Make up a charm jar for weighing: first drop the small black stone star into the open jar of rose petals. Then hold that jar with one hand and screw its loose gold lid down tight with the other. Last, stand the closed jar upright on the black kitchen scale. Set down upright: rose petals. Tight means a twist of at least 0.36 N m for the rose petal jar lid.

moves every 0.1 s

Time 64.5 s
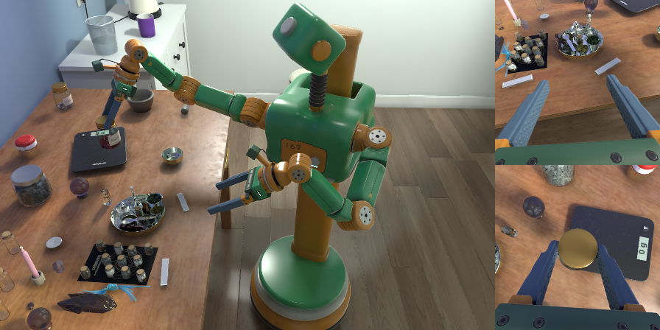C539 R392666507450585482468501595051e455652531 L479676436414550513515500599080e566682425

R468508532501514501500
R478517523501510502500
R488524514501507502500
R495524507
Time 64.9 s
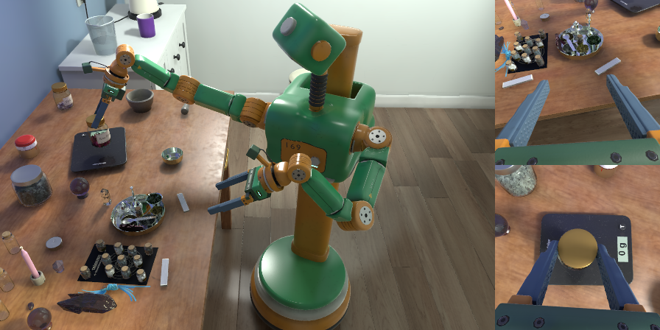C539 R382673517447584490483501598051e455652530 L479676436414550513515500599080e566682425

R500520503
R502513501
R502507501
R502503501
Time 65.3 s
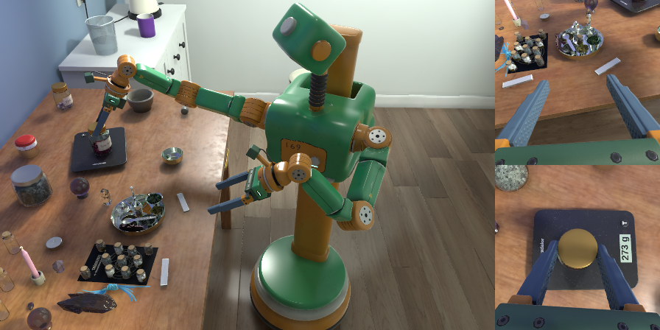C539 R382679517447584491483500599051e456657533 L479676436414550513515500599080e566682425

hold
hold
hold
hold
